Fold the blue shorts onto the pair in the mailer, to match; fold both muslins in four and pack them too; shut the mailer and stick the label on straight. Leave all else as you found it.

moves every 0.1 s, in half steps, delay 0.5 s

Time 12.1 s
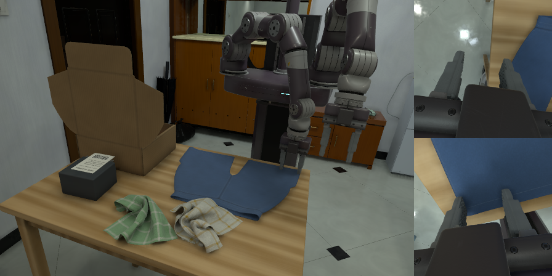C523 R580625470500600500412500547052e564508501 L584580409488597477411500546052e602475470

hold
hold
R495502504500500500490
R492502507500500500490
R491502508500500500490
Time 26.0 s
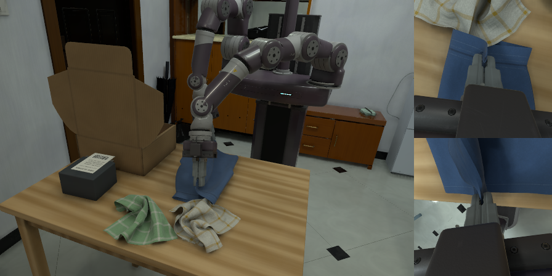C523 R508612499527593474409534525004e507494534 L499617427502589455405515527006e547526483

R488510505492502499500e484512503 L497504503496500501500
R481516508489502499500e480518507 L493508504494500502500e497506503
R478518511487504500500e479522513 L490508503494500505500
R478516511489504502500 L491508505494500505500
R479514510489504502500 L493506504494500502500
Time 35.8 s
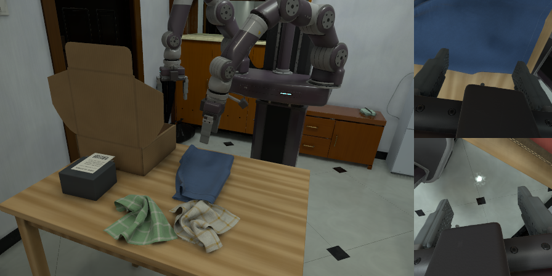C523 R466582533500600500404500470094e493462547 L506595470486599504531500595092e558491492

R528502428500462500500 L527522485499502496497
R528504428498462501500 L525522486499502496500
R528504431497462500495 L526520488497502497497
R528502431499462498500 L526520488497502497500
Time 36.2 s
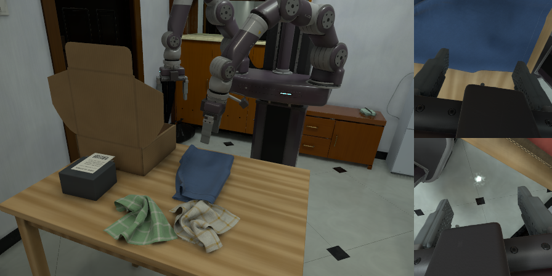C523 R467582529500600500407500463088e494463543 L507596469488599504531500595092e558492491

R528502428499464498497 L526520488499502496497
R528502428497462500500 L528522487498502494500
R528506431497464500500 L525522486
R523528444499472498500 L513520494499502498500
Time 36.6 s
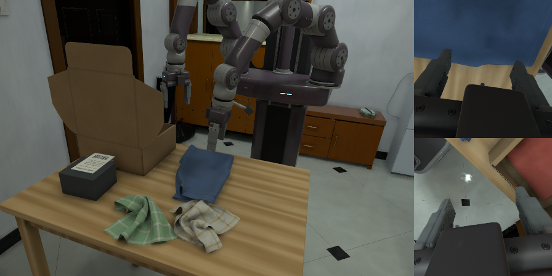C523 R472583513500600501421500439083e497465534 L512601466491600503533500595083e559494489

R516550454497482497500 L503520503
R513562460497488497500 L497522505
R513562463496488498500 L495520504
R516562463496488498500 L495518504
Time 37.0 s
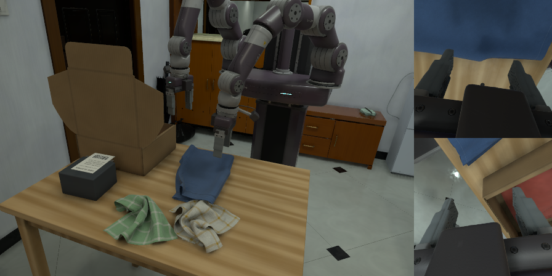C523 R477584500500600501438500422080e500467528 L517605463494600502534500594080e559496487

R516562463497488497500 L497520505
R514562461497488497500 L495520504
R513560463496488498500 L497520503
R513562463496488498500 L497518503
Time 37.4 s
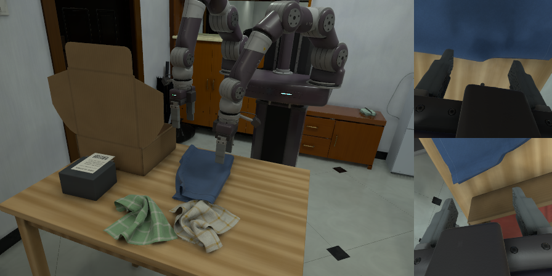C523 R481595488502600501452501412080e498478515 L517611462495600502535500594080e557500486

R513558465496490498500 L498520504
R510544478497494500500 L497518503
R505528493 L500518503
R502518499 L503518503
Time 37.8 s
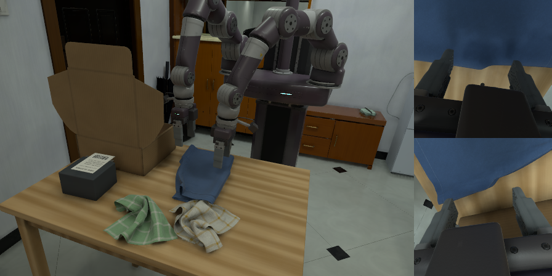C523 R484609480504600500460501408080e496490506 L516616463495600502535500594080e555504485

R501514502 L504516502
R501510502 L503508500
hold
hold
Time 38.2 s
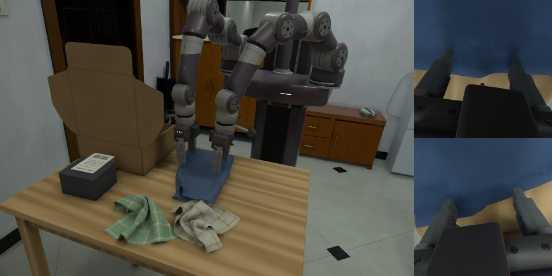C523 R486620474505600499466501406080e496499500 L515620463495600502535500594080e554508485

L501498502
hold
hold
R503502500 L503502500
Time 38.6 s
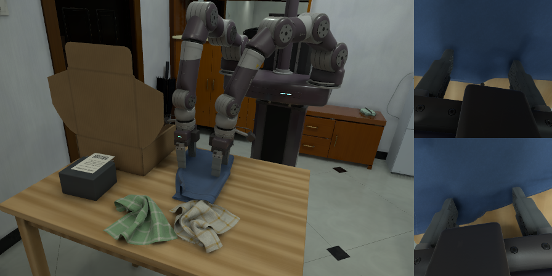C523 R486623474505600498465500406080e496501500 L515623464495600502535500594080e554510485

R503504500 L503506500
hold
R501500502
hold
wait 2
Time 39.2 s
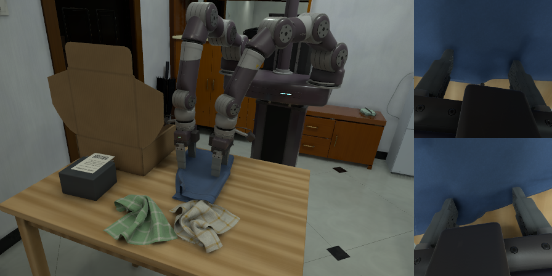C523 R486623474505600498465500406080e496502499 L515624464495600502535500594080e554511485

R503502500 L501502502
R503504500 L501506502
R501504502
hold
hold
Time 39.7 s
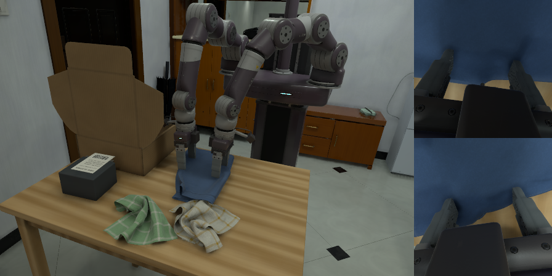C523 R486624474505600498465500406080e495502499 L515624464495600502535500594080e554511485

hold
R503502500 L503504500
R503506500 L503506500
L501504502
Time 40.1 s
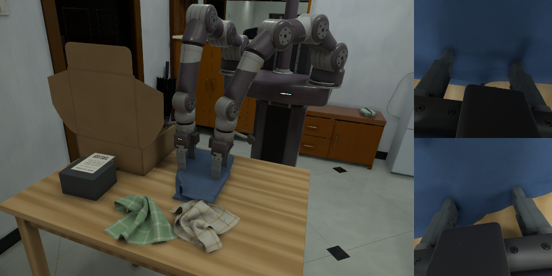C523 R486625474505600498466500406080e495503499 L515625464495600502535500594080e553512485

hold
hold
R501500502500500500490 L503502500500500500490
R501500502500500500490 L501502502500500500490
hold
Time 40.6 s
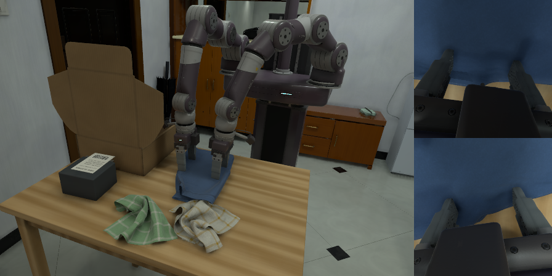C523 R486625474505600498465500406080e495504499 L515626464495600502535500594080e553512485

R501502502500500500503 L501502502500500500503
R501502502500500500494 L503502500500500500494
R501500502500500500490 L503502500500500500490
hold
R503502500500500500503 L503504503500500500503
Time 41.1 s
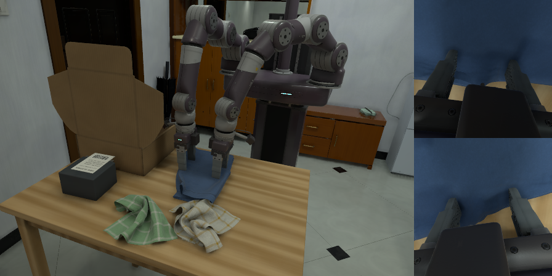C523 R486625474505600498465500406070e495504499 L515626464495600502535500594070e553512485

R503502500500500500494 L503502503500500500494
R501500502500500500490 L501502502500500500490
L503504500
R501502502500500500503 L503502500500500500503
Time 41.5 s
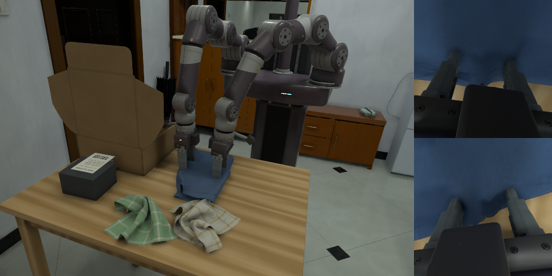C523 R486625474505600498465500406063e495504499 L515626463495600502535500594063e553512485

hold
R501500502500500500490 L501504502500500500490
R501500502500500500490 L503504503500500500490
L504502502500500500503
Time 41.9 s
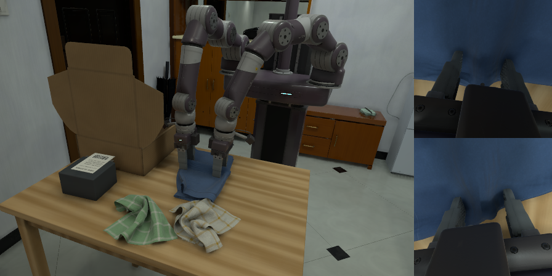C523 R486625474505600498465500406056e495504499 L515626464495600502535500594056e553512485

R501502502500500500503
hold
hold
hold
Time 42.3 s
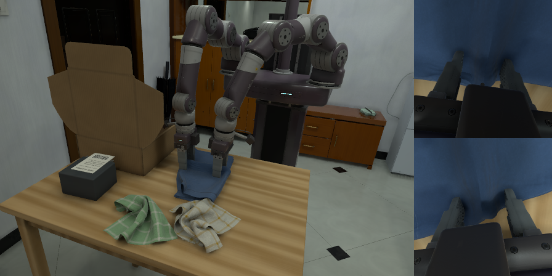C523 R486625474505600498465500406049e495504499 L515626463495600502535500594049e553512485

hold
R501500502500500500490 L503504503500500500490
R501500502500500500490 L503504503500500500490
hold
R503502500 L503502500
R503502500500500500493 L503502500500500500493
